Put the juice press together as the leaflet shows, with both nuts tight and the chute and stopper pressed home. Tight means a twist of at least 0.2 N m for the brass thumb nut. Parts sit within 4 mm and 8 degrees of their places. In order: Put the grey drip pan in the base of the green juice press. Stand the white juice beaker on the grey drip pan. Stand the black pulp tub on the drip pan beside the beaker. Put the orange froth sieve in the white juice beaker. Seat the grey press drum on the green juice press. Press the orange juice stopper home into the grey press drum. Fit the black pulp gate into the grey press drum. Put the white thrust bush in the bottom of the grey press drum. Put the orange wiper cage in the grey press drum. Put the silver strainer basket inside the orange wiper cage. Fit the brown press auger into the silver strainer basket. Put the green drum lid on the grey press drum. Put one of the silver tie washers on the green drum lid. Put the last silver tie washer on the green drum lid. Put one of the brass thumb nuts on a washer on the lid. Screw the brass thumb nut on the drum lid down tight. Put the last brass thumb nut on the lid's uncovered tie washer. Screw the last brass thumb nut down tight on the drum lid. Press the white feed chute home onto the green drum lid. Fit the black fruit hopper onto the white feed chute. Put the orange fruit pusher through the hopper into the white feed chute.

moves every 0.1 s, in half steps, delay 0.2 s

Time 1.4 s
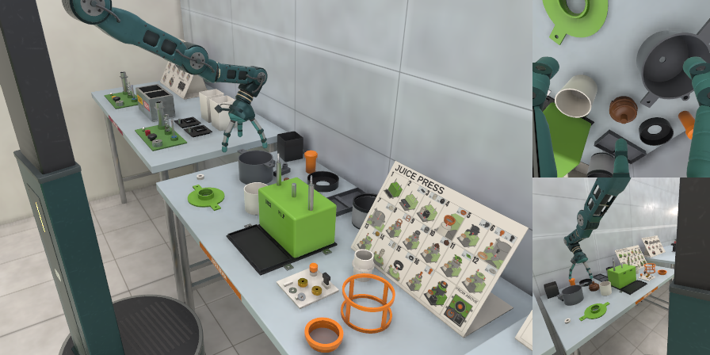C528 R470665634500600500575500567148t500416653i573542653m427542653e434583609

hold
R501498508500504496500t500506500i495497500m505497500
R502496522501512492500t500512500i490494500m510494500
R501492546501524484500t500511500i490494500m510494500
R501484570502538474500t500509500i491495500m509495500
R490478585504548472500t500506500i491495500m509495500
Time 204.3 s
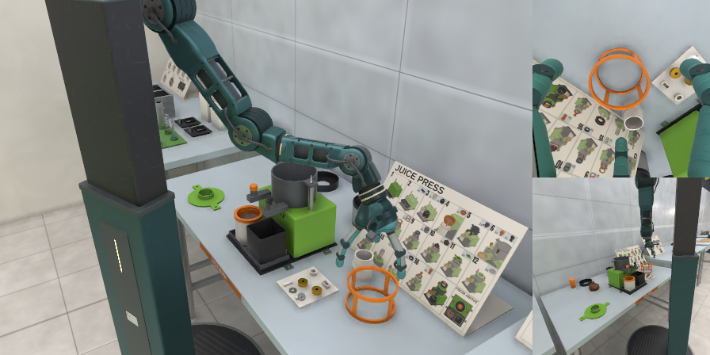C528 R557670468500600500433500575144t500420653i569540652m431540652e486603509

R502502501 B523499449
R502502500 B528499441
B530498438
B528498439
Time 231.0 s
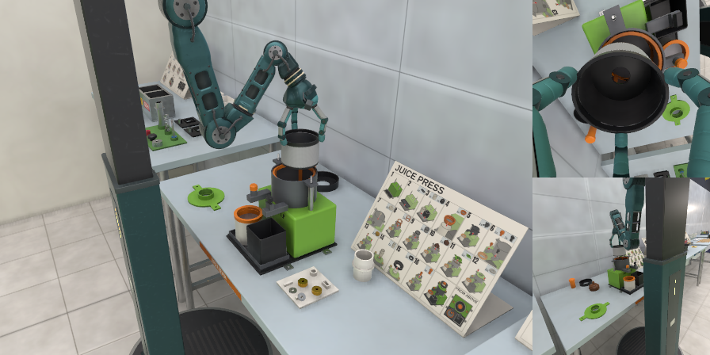C528 R514627556500600500405500532109t500437653i553531653m446531653e457619547

hold
hold
hold
hold
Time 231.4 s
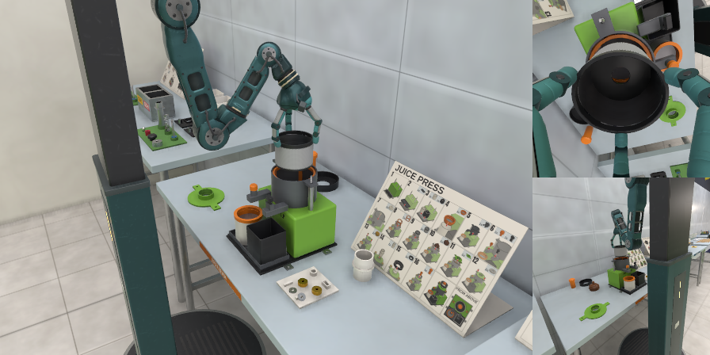C528 R515628556500600500405500532109t500437653i553531653m446531653e456619546

R493504495 B500500500
R495512497
R498518500i488492500m511492500
R498516500i488492500m511492500
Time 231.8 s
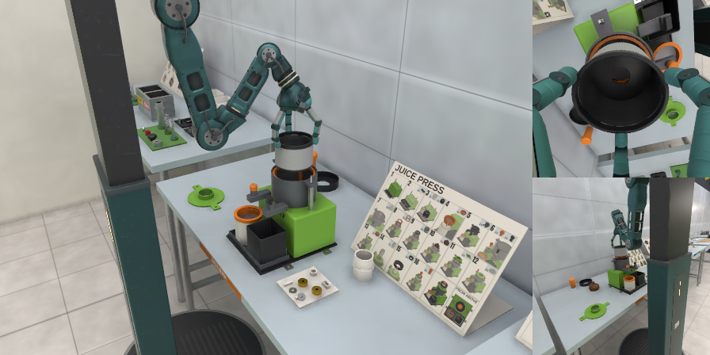C528 R513629555500600500405500532109t500437653i553531653m446531653e454619545

R498508498i488492500m511492500
R498502498i488492500m511492500
R498500498502500498500i488492500m511492500
Ri488492500m511492500
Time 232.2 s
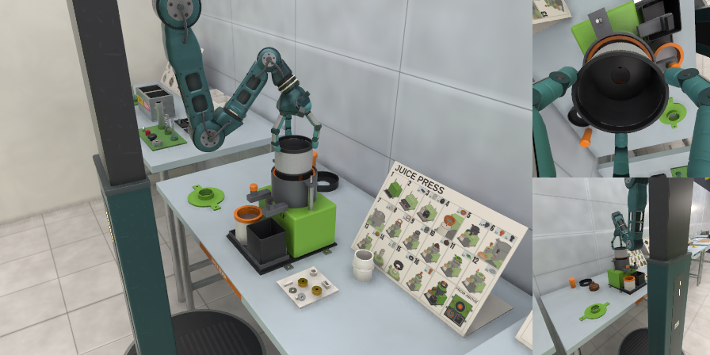C528 R513632555500600500405500532109t500437653i553531653m446531653e452619544

R500498500500500500500i488492500m511492500
R502498502i488492500m511492500
Ri488492500m511492500
R500500500i488492500m511492500
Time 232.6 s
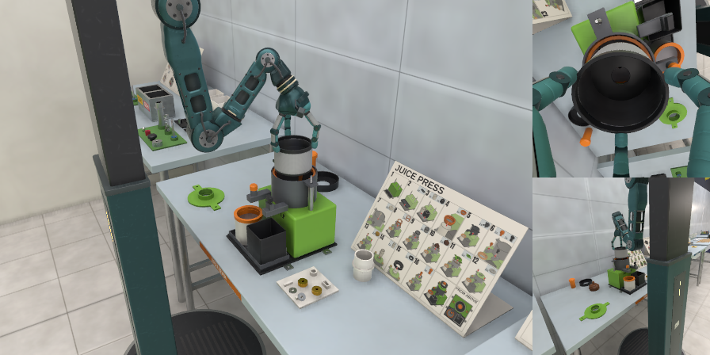C528 R513632555500600500405500532109t500437653i553531653m446531653e452620544

R502500500502500500500i488492500m511492500
R504502499i488491500m511492500
R504504499i488491500m511492500
R500506500i488491500m511492500
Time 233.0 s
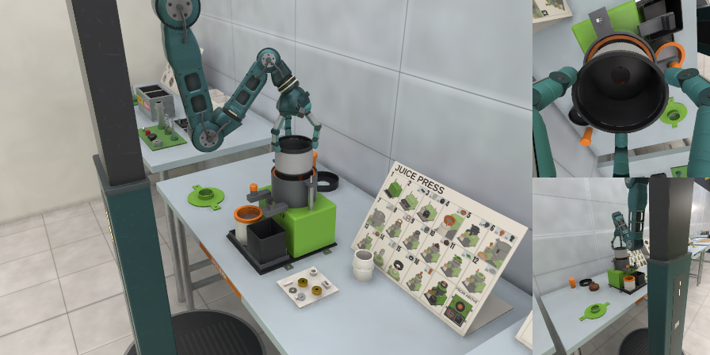C528 R514632555500600501405500532109t500437653i553531653m446531653e452620544

R498510500i488491500m511492500
R500512500i488491500m511492500
R500518500i488491500m511492500
R498526500i488491500m511492500
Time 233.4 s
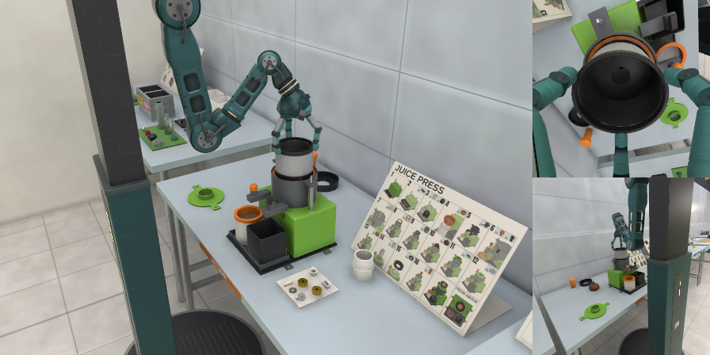C528 R514634555500600501405500532109t500437653i553531653m446531653e450620544

R500538500t500508500i488491500m511492500
R500548500i488491500m511491500
R500552500i488491500m511491500
R500546500i489491500m511491500
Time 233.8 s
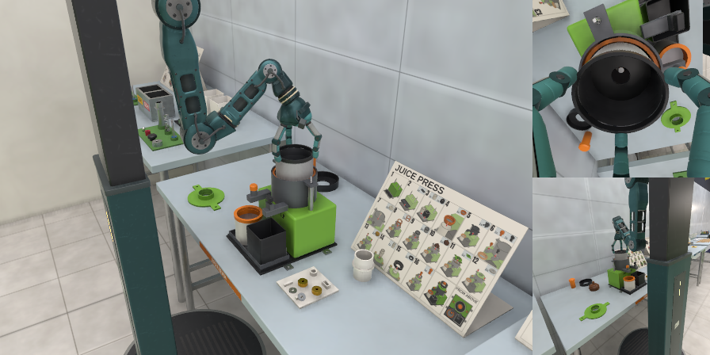C528 R514642555500600501405500532109t500437653i553531653m446531653e445620542

R500534500i489491500m511491500
R498524500i489491500m511491500
R500514500i489491500m511491500
R500510500i489491500m511491500
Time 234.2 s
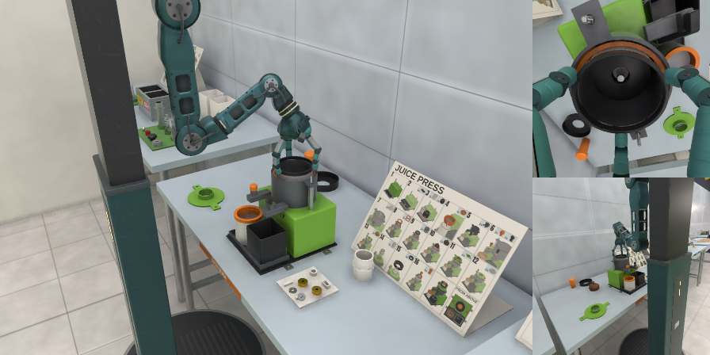C528 R514650555500600501405500532109t500437653i553531653m446531653e441620540

R500506500i489491500m511491500
Ri489491500m511491500
R500500500i489491500m511491500
Ri489491500m511491500
